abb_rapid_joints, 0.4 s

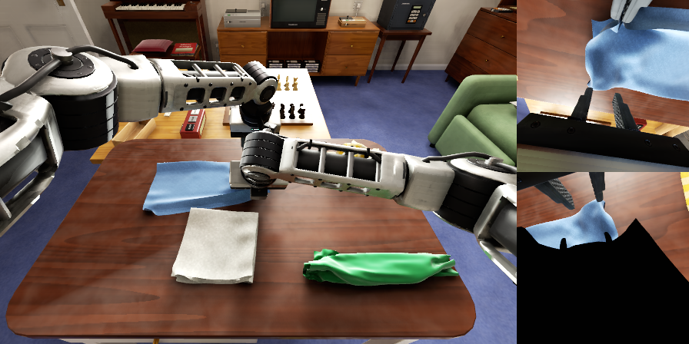R joints 65 16 -83 97 39 -84 79, 485 5 853, 47 5 -88, 3 -100 -5, 2. L joints 91 -1 -112 50 92 -66 -125, 600 12 874, 26 5 -97, -3 100 4, 36. Torso joints 401. Base. Head 0 46. Camera 121 0 1276, 70 0 -72, 0 -100 0
T_ROB_R: MoveAbsJ [64.8,16.1,-83.1,97.1,39.3,-84.0,78.7], vmax, fine, tool0;
T_ROB_R: g_MoveTo 2.1;
T_ROB_L: MoveAbsJ [90.9,-1.2,-112.4,49.6,91.6,-66.3,-125.1], vmax, fine, tool0;
T_ROB_L: g_MoveTo 36.0;
Set_torso [401.3];
Set_base [0.0,0.0,0.0];
Set_head [0.0,45.8];

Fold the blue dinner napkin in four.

T_ROB_R: MoveAbsJ [64.9,16.1,-83.1,97.2,39.3,-84.0,78.7], vmax, fine, tool0;
T_ROB_R: g_MoveTo 3.9;
T_ROB_L: MoveAbsJ [96.6,10.7,-112.4,63.2,93.5,-67.9,-115.3], vmax, fine, tool0;
Set_base [-0.1,0.0,0.0];
